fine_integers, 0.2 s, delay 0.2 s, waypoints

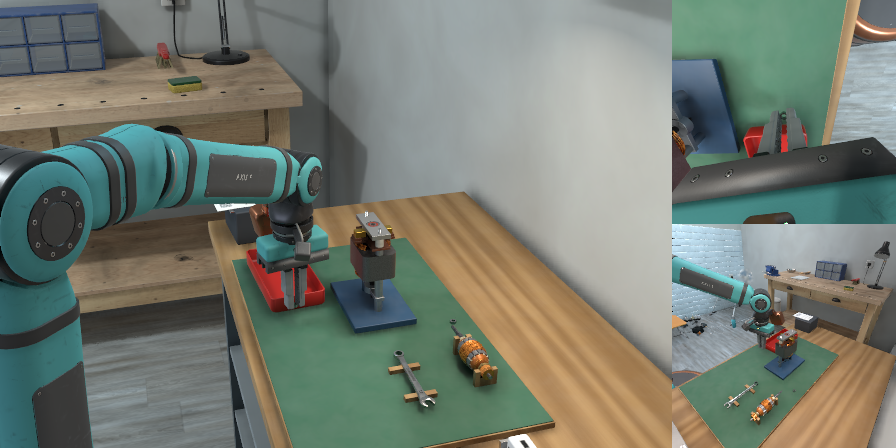R 415 424 55, 0 0 -100, -97 -23 0, 9. Camera 218 -686 728, 21 88 -43, 97 -24 -1
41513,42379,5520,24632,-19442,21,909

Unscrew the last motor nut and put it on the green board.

41391,42342,2541,24441,-19725,4,11
